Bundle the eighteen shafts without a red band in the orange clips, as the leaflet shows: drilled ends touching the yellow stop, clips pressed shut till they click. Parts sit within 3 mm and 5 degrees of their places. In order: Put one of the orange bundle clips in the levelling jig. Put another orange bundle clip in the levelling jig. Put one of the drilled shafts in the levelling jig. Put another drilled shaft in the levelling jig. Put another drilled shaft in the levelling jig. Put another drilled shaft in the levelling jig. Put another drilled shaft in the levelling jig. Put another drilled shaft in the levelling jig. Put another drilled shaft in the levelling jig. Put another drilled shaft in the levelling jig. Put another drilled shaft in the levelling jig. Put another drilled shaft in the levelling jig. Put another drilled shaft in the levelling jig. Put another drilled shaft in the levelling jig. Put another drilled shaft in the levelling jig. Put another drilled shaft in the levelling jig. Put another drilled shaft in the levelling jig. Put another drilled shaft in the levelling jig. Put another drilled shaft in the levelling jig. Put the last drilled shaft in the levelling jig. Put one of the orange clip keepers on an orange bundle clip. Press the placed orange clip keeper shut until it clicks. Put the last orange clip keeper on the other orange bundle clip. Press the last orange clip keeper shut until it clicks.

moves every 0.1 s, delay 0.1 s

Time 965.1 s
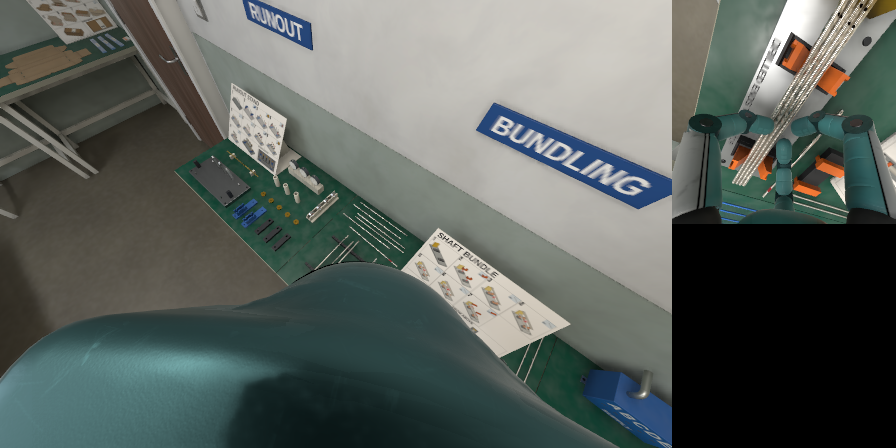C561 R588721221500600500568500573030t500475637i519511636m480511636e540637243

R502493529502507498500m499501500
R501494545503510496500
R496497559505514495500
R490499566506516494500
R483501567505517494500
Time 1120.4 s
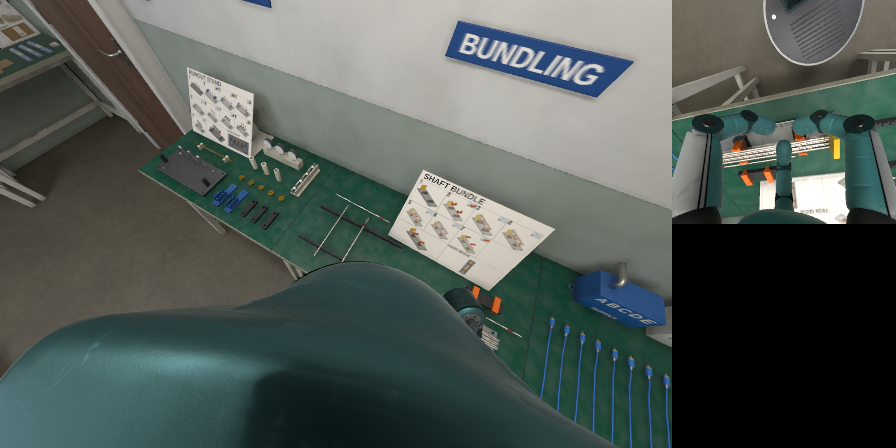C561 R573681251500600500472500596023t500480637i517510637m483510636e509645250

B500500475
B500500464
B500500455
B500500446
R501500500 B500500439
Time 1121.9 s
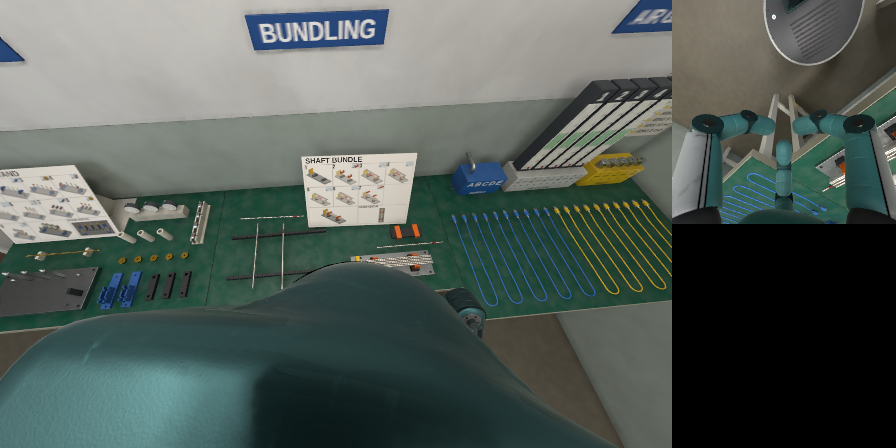C561 R573681251500600500472500596023t500480637i517510637m483510636e509645249

B500500445
B500500454
B500500463
B500500473
B500500484
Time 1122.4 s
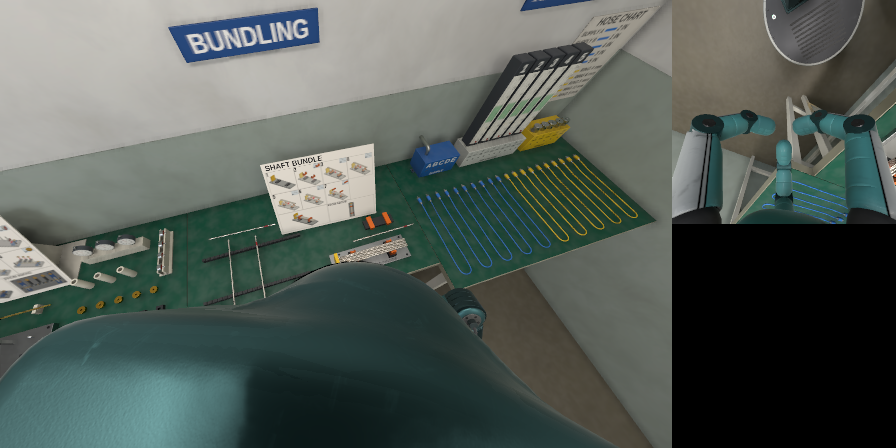C561 R573681251500600500472500596023t500480637i517510637m483510636e508645249

R499500501 B501500494
B508500499
B520500501
B533500501
B544500500
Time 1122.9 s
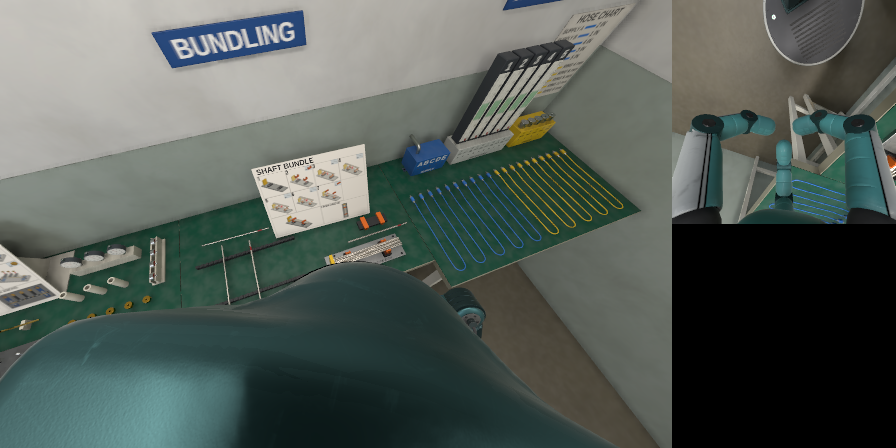C561 R573681252500600500472500596023t500480637i517510637m483510636e509645253

B554500500
B560500500
B562500500
B562500500
B559500500
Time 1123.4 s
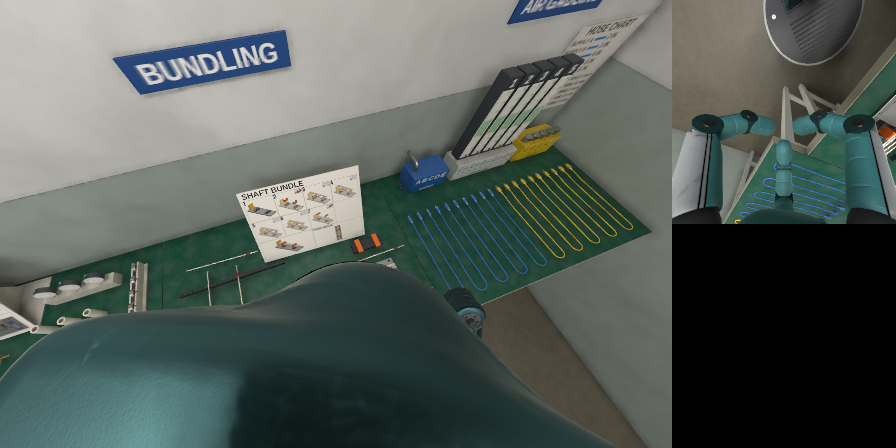C562 R572681251500600500472500596023t500480637i517510637m483510636e509645252

B553500500
B543500500
B532500500
B520500500
hold
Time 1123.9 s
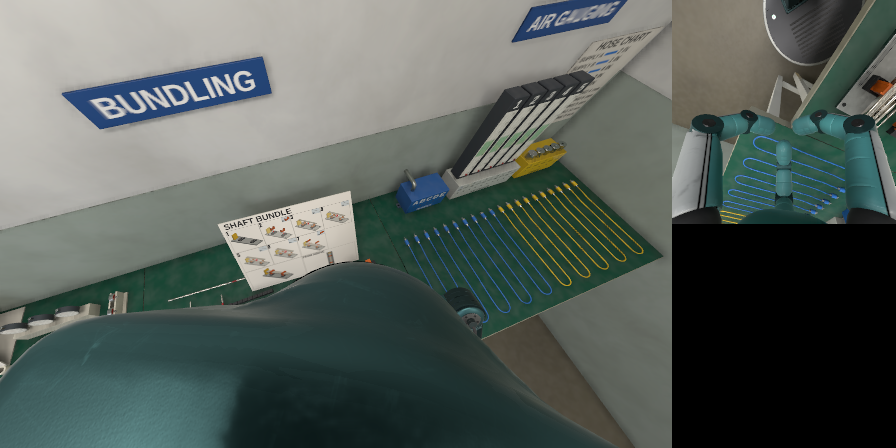C562 R572681250500600499472501596023t500480637i517510637m483510636e508645248

hold
hold
hold
hold
hold
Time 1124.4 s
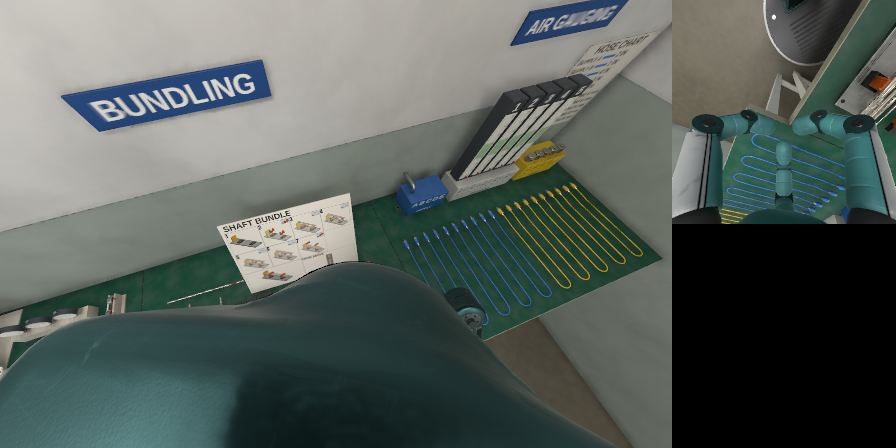C561 R573681251500600500472500596023t500480637i517510637m483510636e508645249

R500503500e500503500
R500510499e500511500
R499519499e500518500
R500524500e499521500
R500525501e499521500
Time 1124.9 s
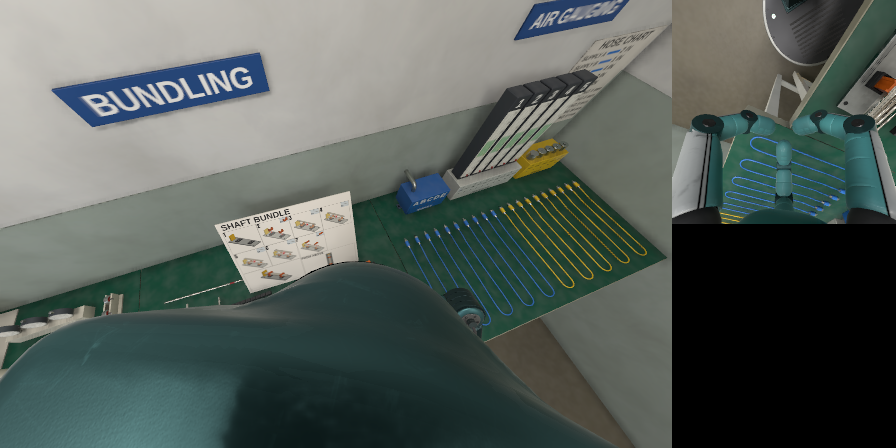C561 R573681251500600500472500596023t500480637i517510637m483510636e508646249

R500523501e499521500
R500518500e501521500
R500509500e502516501
hold
hold
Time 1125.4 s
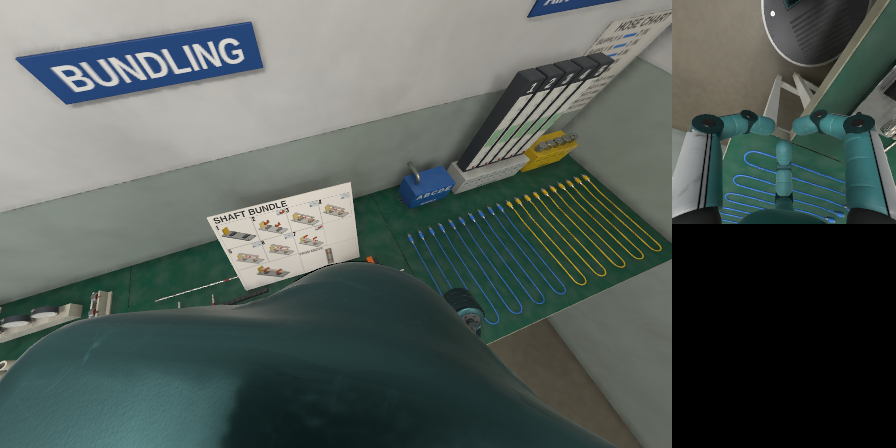C561 R573680251500600500472500596023t500480637i517510637m483510636e508645249

hold
hold
Rt500500504i497498501m503498501
Rt500504504
Rt500504504i497498501m503498501
Rt500503504i497498501m503498501
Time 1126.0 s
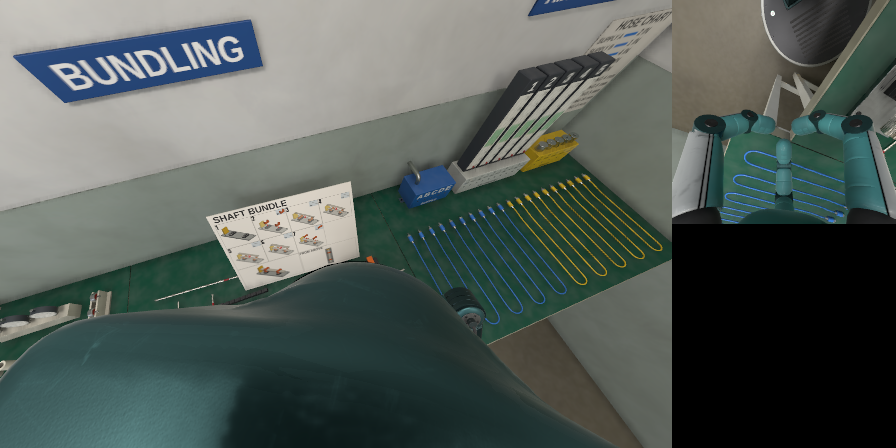C561 R573681251500600500472500596019t500482640i515509638m485509637e508645249

Rt500504504i497498501m503498501
Ri497498501m503498501
Rt500503503i496498501m504498501
Rt500504503
Rt500505502i496498501m504498501
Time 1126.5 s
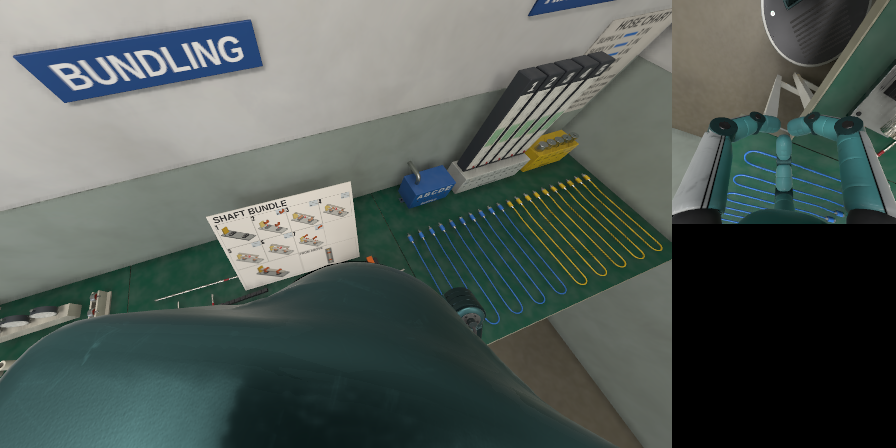C561 R573681251500600500472500596009t500487646i511506639m490506639e508645249

Rt500506500i496498501m504498501
Rt500508498
Rt500508497i496498500m504498500
Ri496498500m504498500
R500500502500499500500i496498500m504498500
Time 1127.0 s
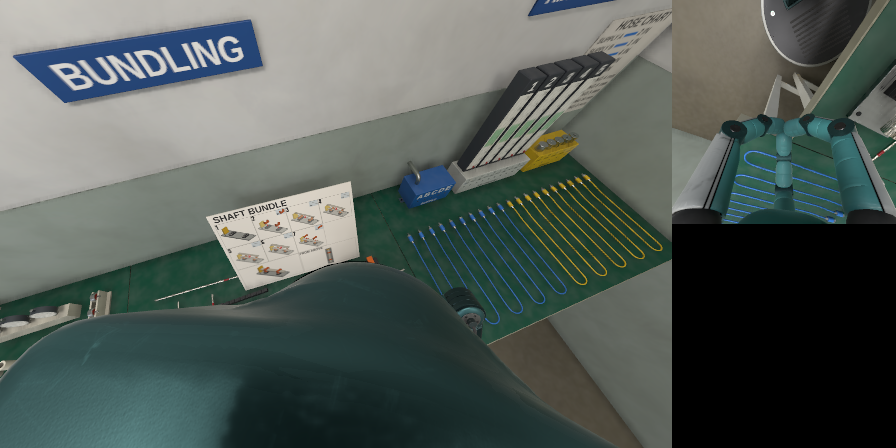C561 R573681251500600500472500596000t500494647i508504642m493504641e508645249

R500500505501497499500t500505498i496498500m504498500
R499500513502492498500i496498500m504498500
R498500522504487497500t500505498i496498500m504498500
R497500531505481496500t500504499i496498500m504498500
R496500538507477495500t500502500i496498500m504498500
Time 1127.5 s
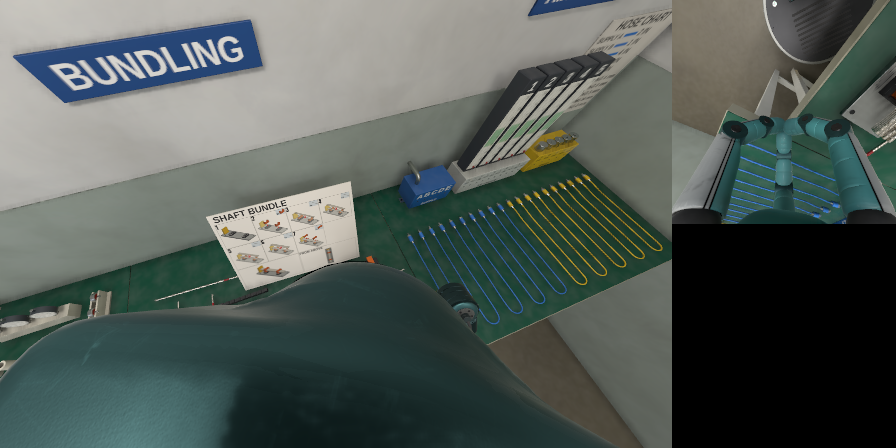C561 R572681258503600504458498591000t500493649i507504645m493504644e505645248

R494500542508475495500t500500502i496498500m504498500
R493500543509474496500t500499503i496498500m504498500
R492500544510474497500i496498500m504498500
R491500546510474498500i496498500m504498500
R491500548510474499500i496498500m504498500
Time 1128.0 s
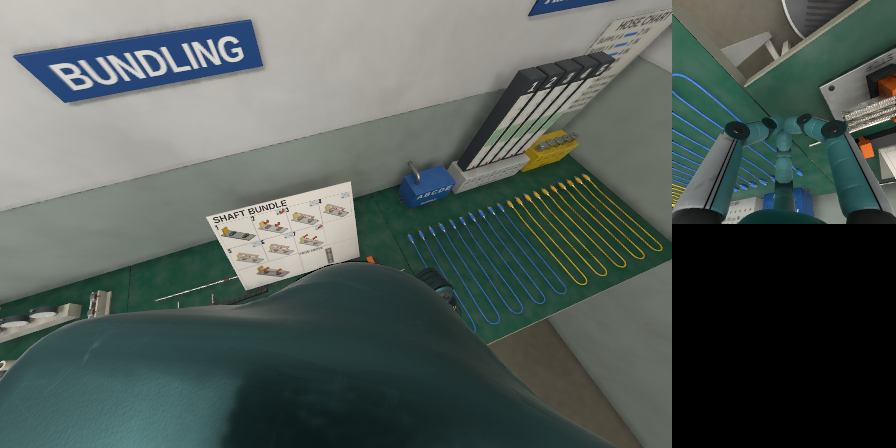C561 R569681282505598521421491561000t500491653i507504648m493504647e501645245

R490501550510474500500i496498500m504498500
R488500554510474501500i497498500m503498500
R486500557510474502500i498499501m502499501
R484500559510474502500i499499501
R481500562510474503500i499500501m501499501
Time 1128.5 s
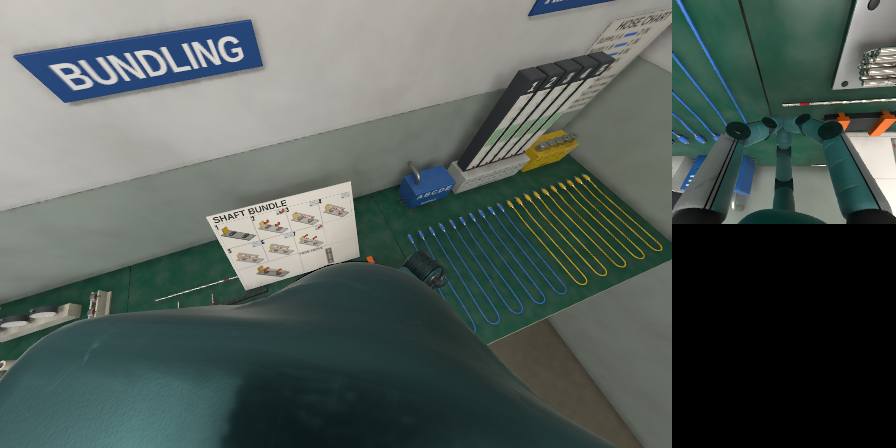C561 R562681311489593536402483515000t500491653i507504651m493504651e507645250

R477500565509475504500i500500501m500500501
R472500567509475505500m500500501
R467500568508475506500
R463500568507475506500
R457501567507476507500
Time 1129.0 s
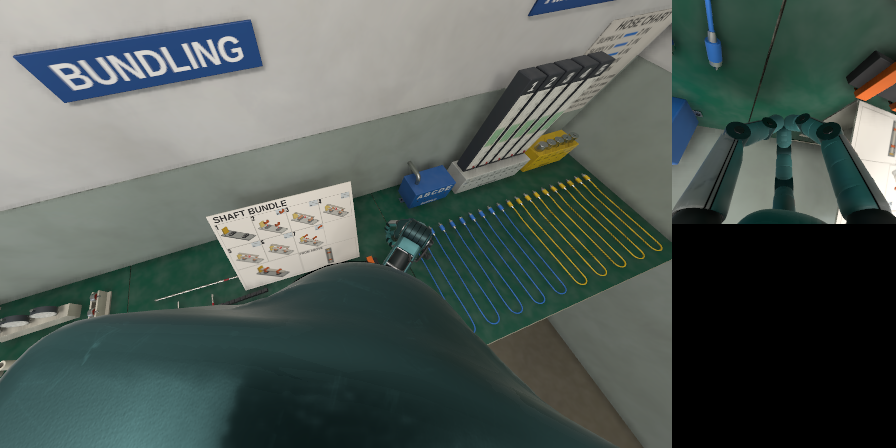C561 R546681347464585538409476466002t500491653i508505653m492504652e517642267

R453503564506477507500
R453506557505479506500
R456510548504483506500
R467513532503488504500
R480513518502493502500
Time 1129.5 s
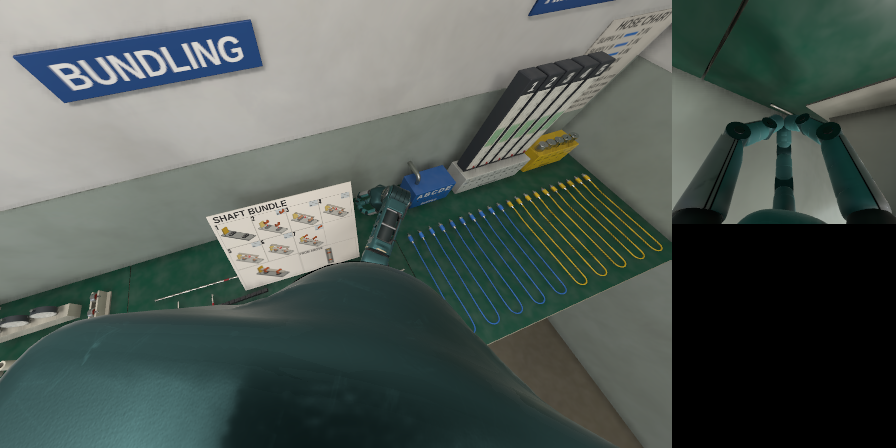C561 R522684376441577527432471433002t500491653i508505653m492504652e520633288

R492511508
R498508502
R500504500
hold
hold
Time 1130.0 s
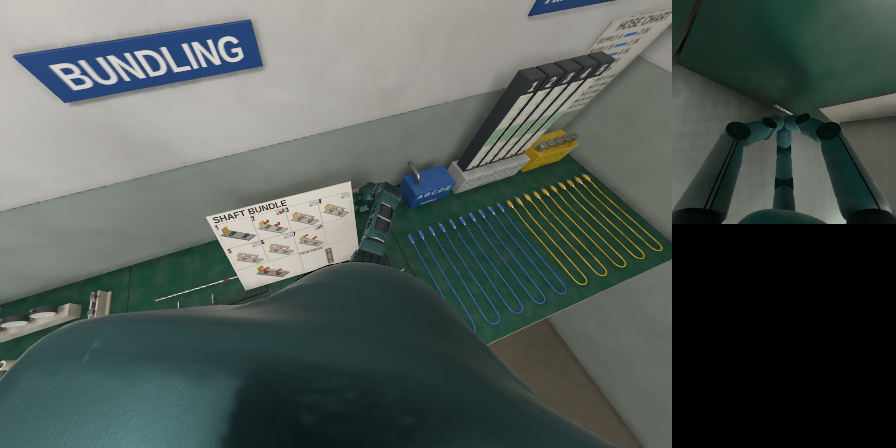C561 R518689379440576525435471430002t500491653i508505653m492504652e520632291

R496504502501500502500
R492507503501501504500
R490508504501501503500
R490507504501501502500
R492506503
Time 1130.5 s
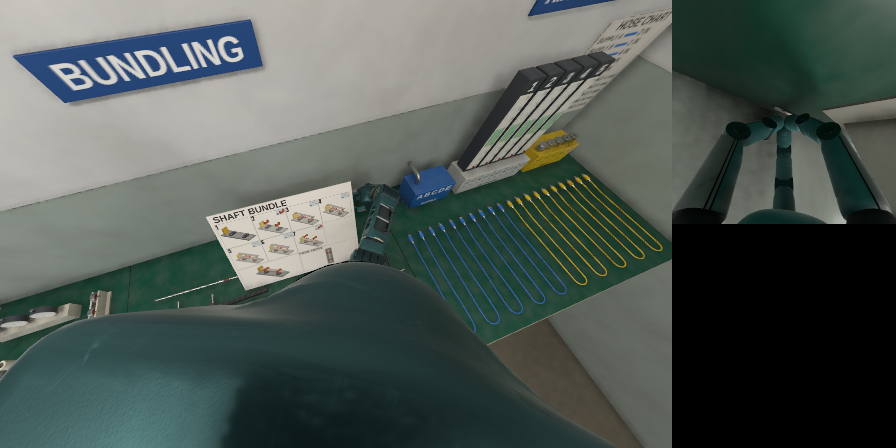C561 R515692381437573527435470430002t500491653i508505653m492504652e519631292

R496504502
R498503501
R499502500
R500502500
R500502500t500502499
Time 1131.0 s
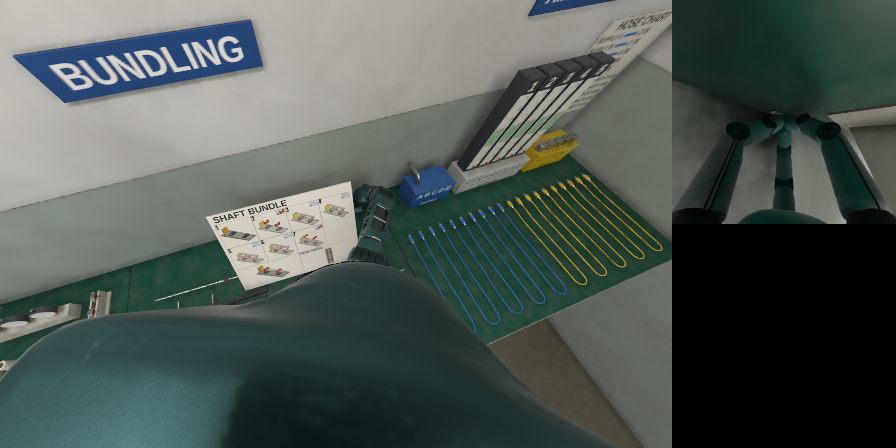C561 R513693382437572527435470430002t500491653i508505653m492504652e519631293

R500502500i498499499
R500502500t500502498i497498499
Rt500502498
R500502500i495497499
Ri495497498
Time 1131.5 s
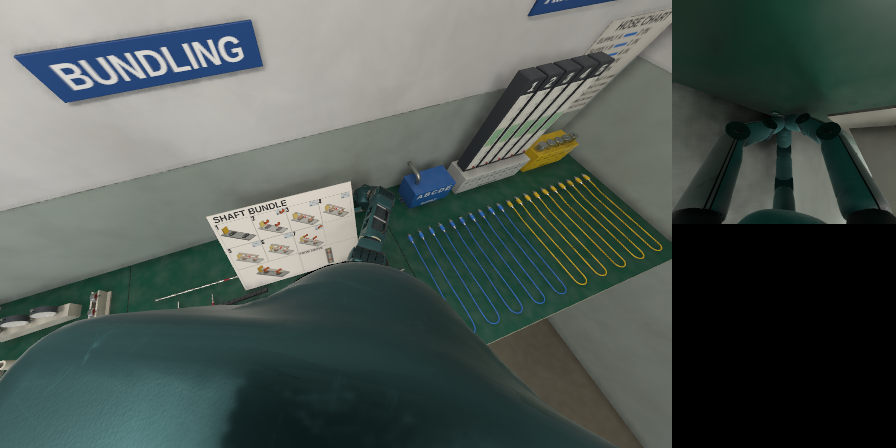C561 R513694382437572527435470430001t500492652i508505653m492504652e519631293

hold
hold
R501501500
R502501500
R505501501500501500500
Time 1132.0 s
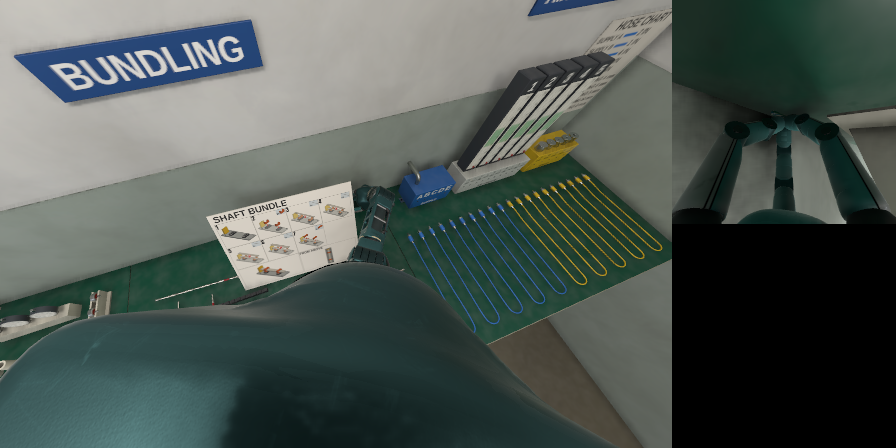C561 R513694382437572527435470430000t500492651i508504653m492504652e519631293

R508501502500501499500
R512501502499501497500
R515501501499501495500
R517501500498501493500t500499502i500500499
R517501500497501492500t500500502
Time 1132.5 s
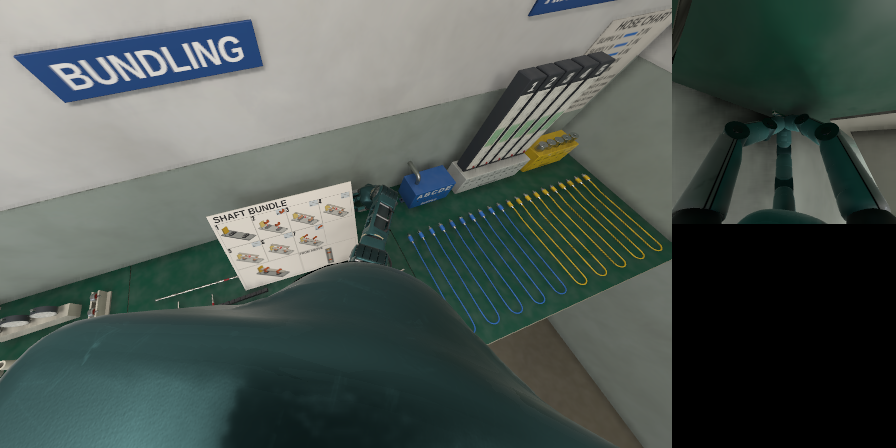C561 R519694382441576528433473431000t500492651i507504653m492504652e520630294

R511501500498501494500t500501502
Rt500500502
Rt500499501
R500500500t500498500
Rt500496500
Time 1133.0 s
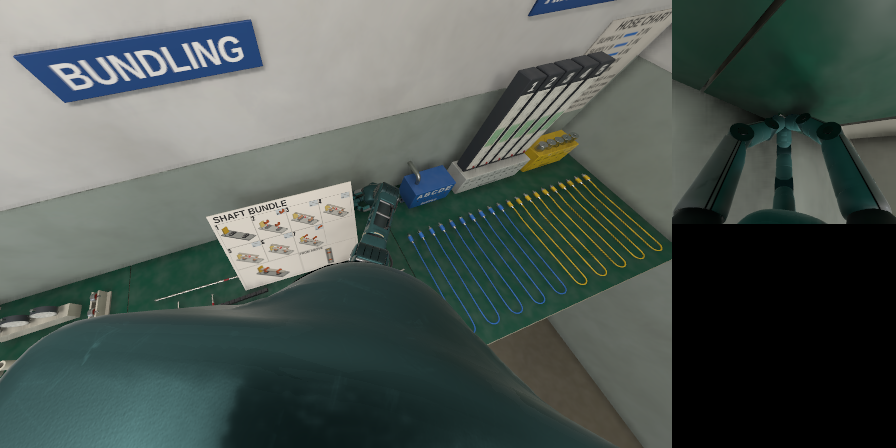C561 R523694382446580527430476433001t500493654i508505653m492505653e520629294

Rt500496499
Rt500496499
Rt500498498i498499500
Rt500501498i497498499
R509500498497501493500t500505499i496498499
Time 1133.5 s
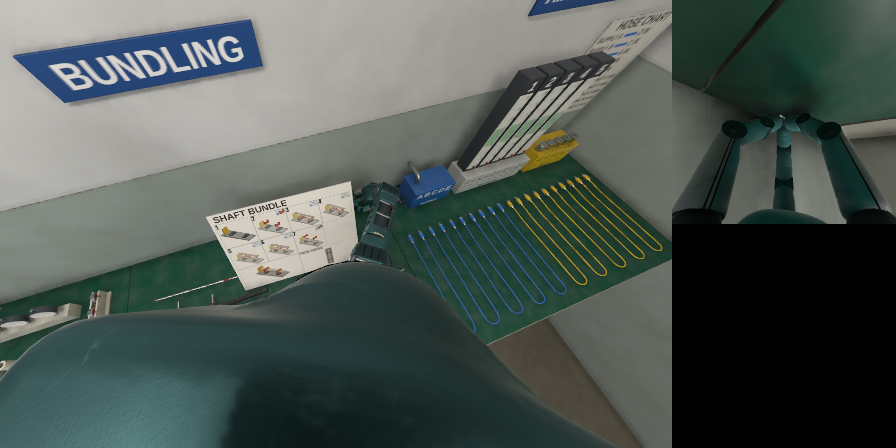C561 R523694382446580526430476433003t500488652i508505653m492504653e520629294

R522500496493502484500t500504501i496498499
R525500495492503482500t500504501i499499500
R521499495494504485500t500502501i500500499
R512500496496503491500t500501500
hold
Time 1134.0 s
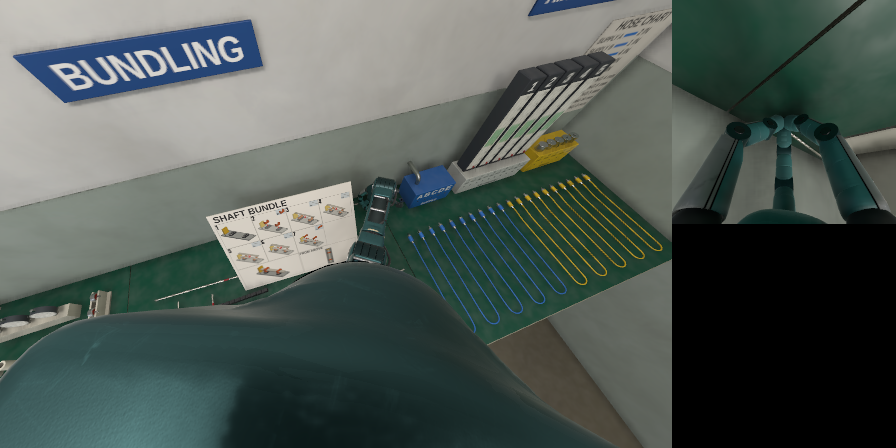C561 R533694380469593519422487438001t500492653i507504653m492505653e519629295

R501500500
Ri499500500
R506500498498502498500
R520500493494505494500
R527500490493507493500
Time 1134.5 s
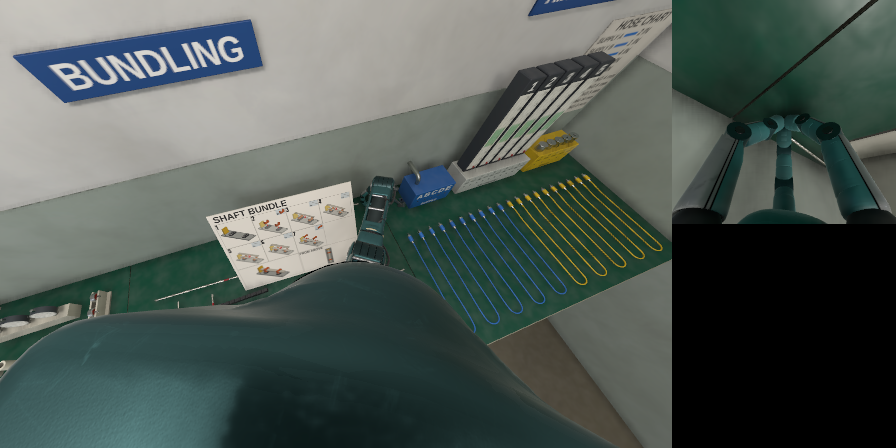C561 R536694379472595517420487441001t500492653i508504653m492505653e519628296

R524501490496507496500
R519501492498506499500
R516500491499506500500
R516500491500506500500t500500499
R516500491500506499500
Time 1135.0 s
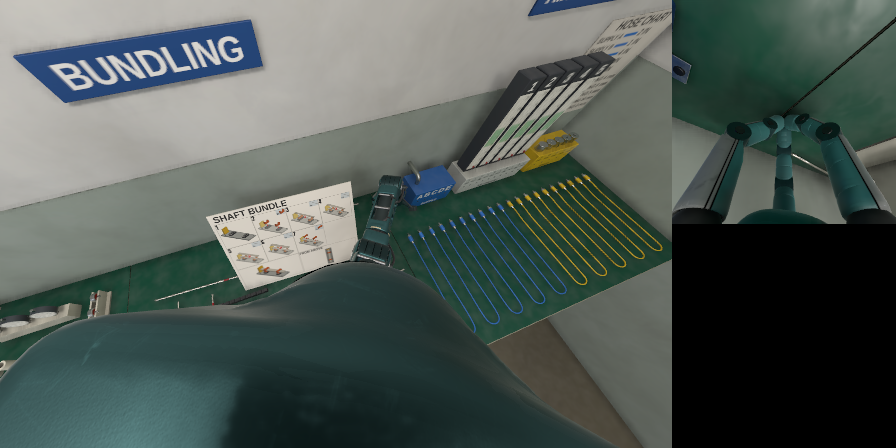C561 R548694374479597515413488452001t500492653i508504653m492505653e522628295

R516501491500506500500
R515501490500506500500
R515500490500506500500t500501500
R515500490500505500500i499500499
R515500490500505500500
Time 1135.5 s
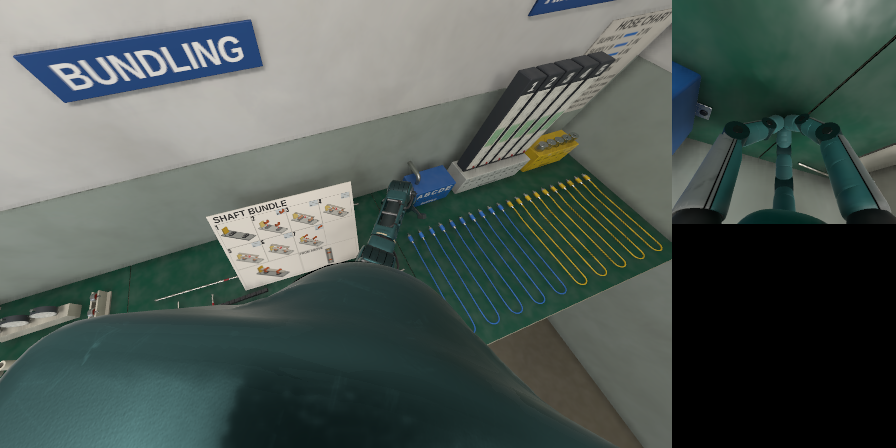C561 R556694369481597517408488462001t500491652i508504653m492505653e525630292

R514500490500505500500
R512500491499505500500i499500500
R509500492499504500500
R506500495500503500500
R504500497
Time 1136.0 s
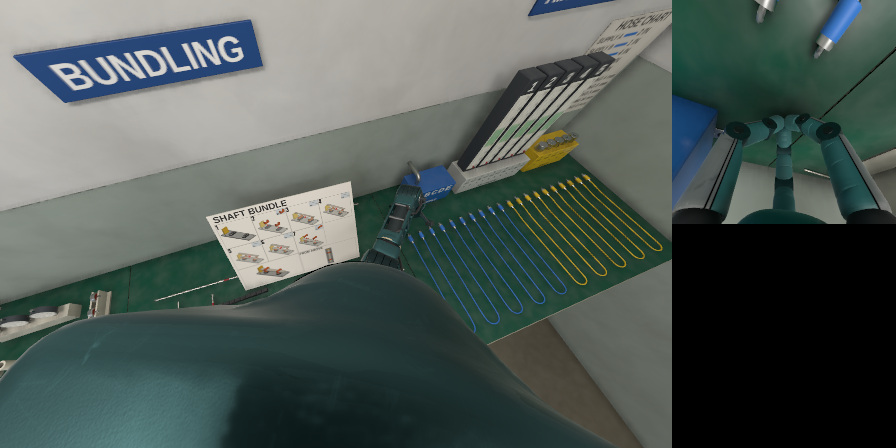C561 R563694364482597518406488470001t500491652i508504653m492505653e526631289

hold
R501500499
hold
hold
hold
R498499501
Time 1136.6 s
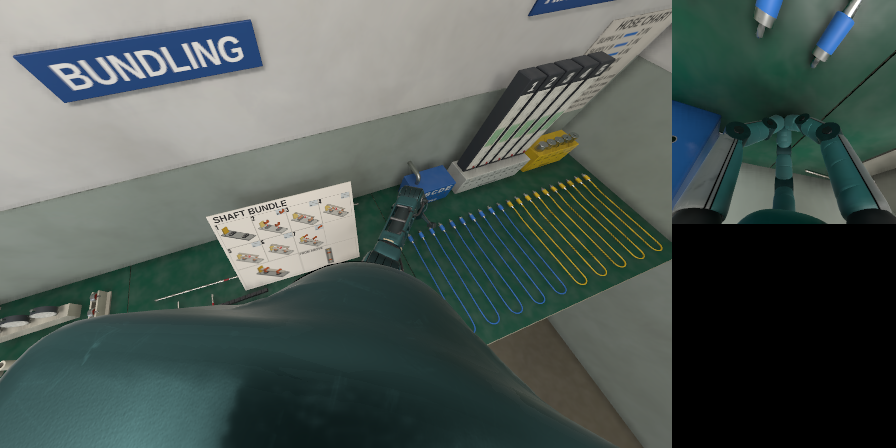C561 R564694363482597518405488470001t500491652i508504653m492505653e526631289

R496496502501499500500
R489493504502496502500
R481492506503493505500
R472492510504490507500
R465493513505487508500
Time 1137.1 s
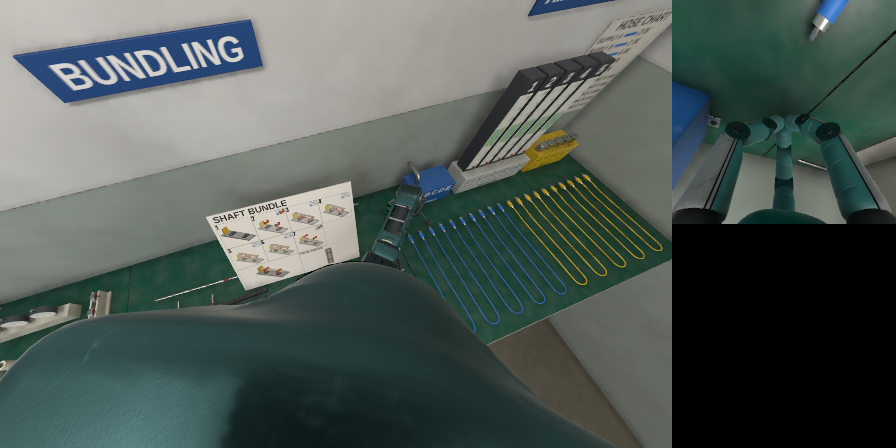C561 R555691366475595520409484461002t500491652i508504653m492505653e525632288

R460496515506485509500
R458499516507485510500
R458501516507485511500
R459501516506485511500
R460502515506485510500
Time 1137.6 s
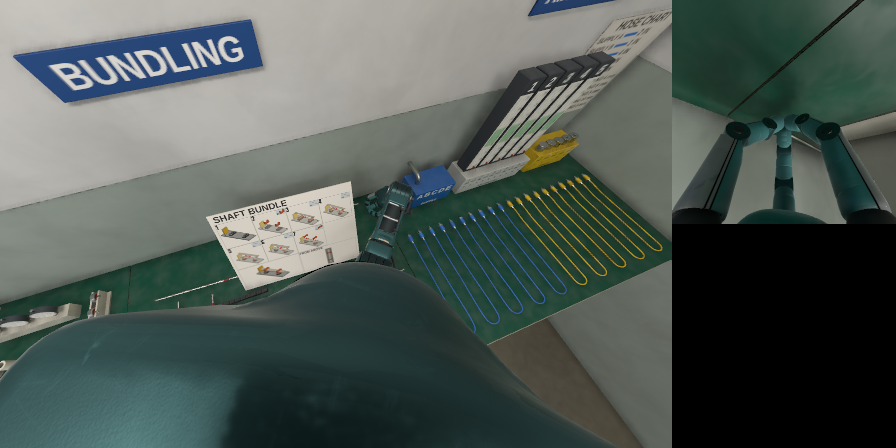C561 R532690375452585520428475435002t500491652i508504653m492505653e522631291

R463503514506487509500
R469503511505491506500
R477502508503495504500
R486501505
R493500503
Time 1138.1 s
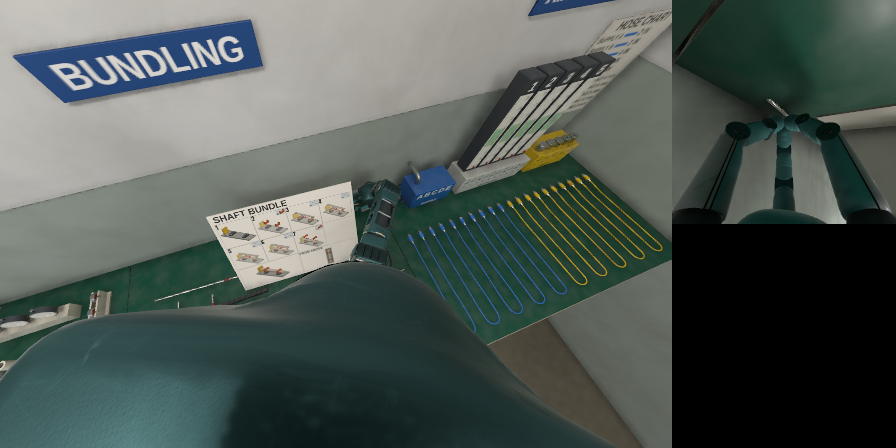C561 R517691380441579518441473423002t500491652i508504653m492505653e520629295

R498500501500500500500
hold
hold
Rt500496500i503502500m498501500
hold
Rt500497500m498501500
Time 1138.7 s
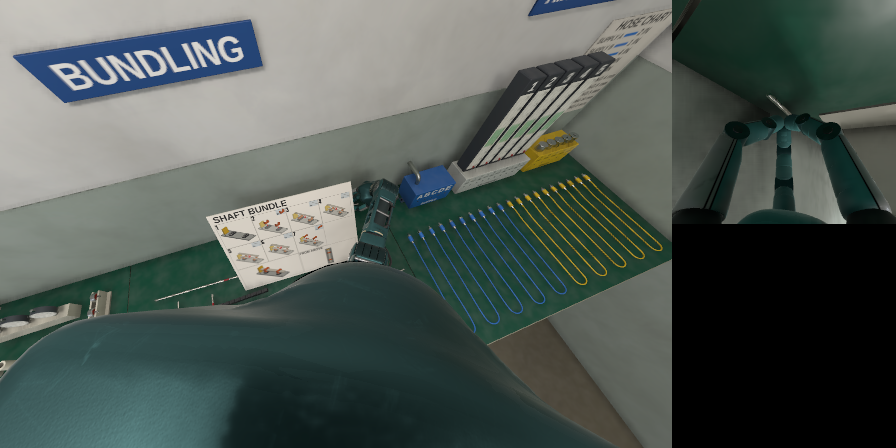C561 R517691380441579518441473423005t500489652i509505653m491505653e520629295

hold
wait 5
R500502500
R500505500
R500505500
R500505500
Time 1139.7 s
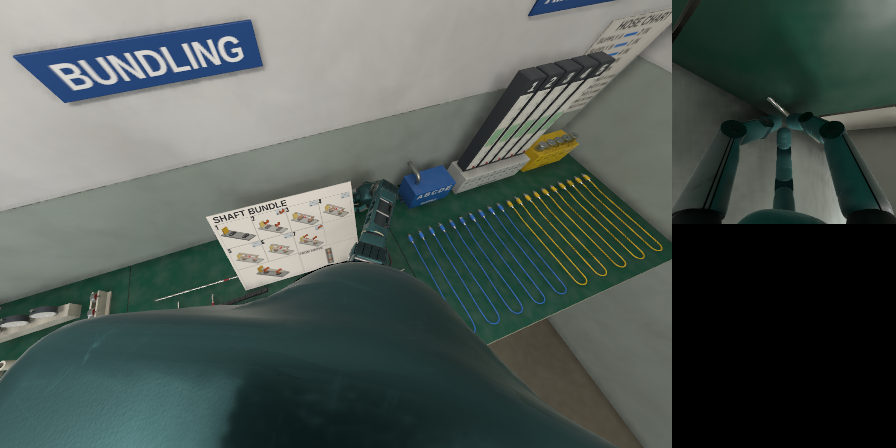C561 R517692380441579518441473423008t500488652i511506653m490506653e520629295

R500504500
R500503500
R500502500
R500502500
hold
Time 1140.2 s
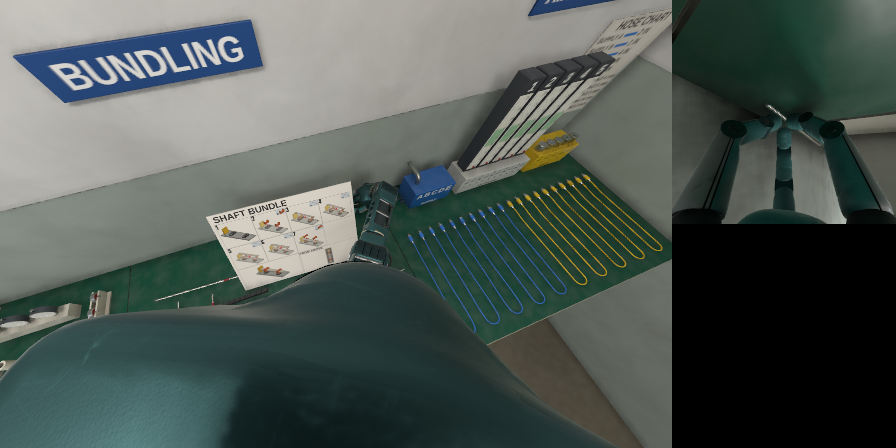C561 R517694380441579518441473423007t500488652i510506652m490506653e520628296

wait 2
Rt500505500i495497499
hold
Rt500505500
Rt500506499i495497498
Rt500507498i494496497
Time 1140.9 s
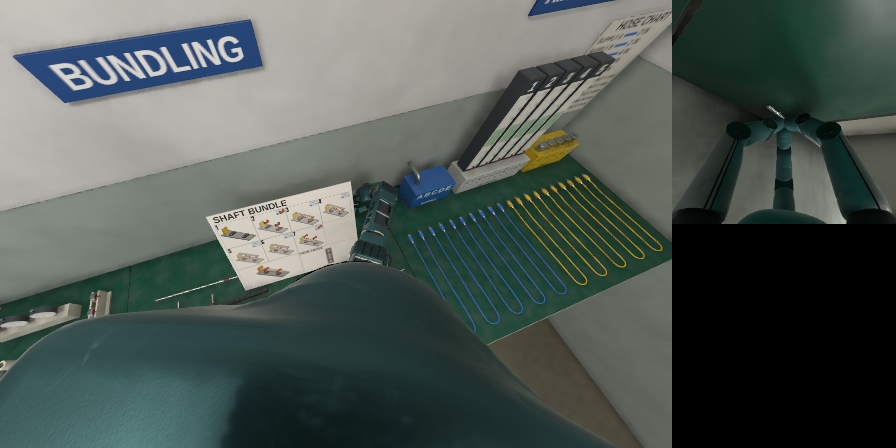C561 R517694380441579518441473423002t500492653i508504653m490506653e520628296

Rt500507497i493496496
Rt500504497i492495496
Rt500500498
Rt500497499i493496496
Rt500497498i494497496
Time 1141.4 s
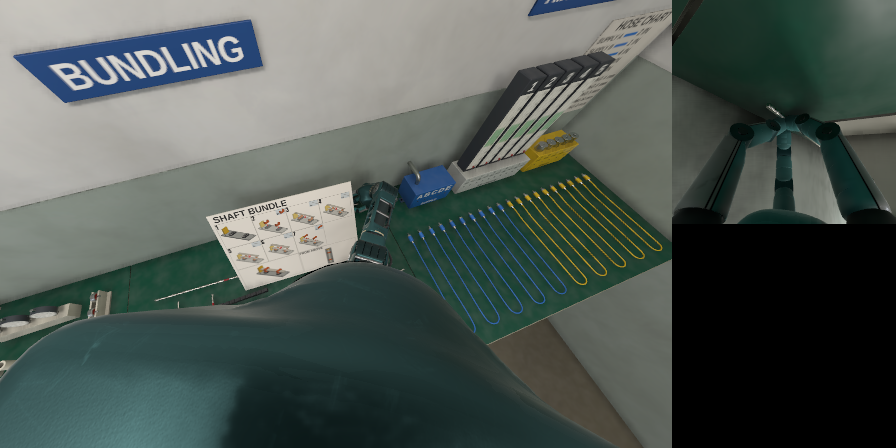C561 R517694380441579518441473423001t500495651i507504653m489506653e520628296

Rt500496499
R500501500t500497500i494496496
Rt500499502i493496496
R501501500t500505500i492496496
R502501499500501500500t500505500i492496495
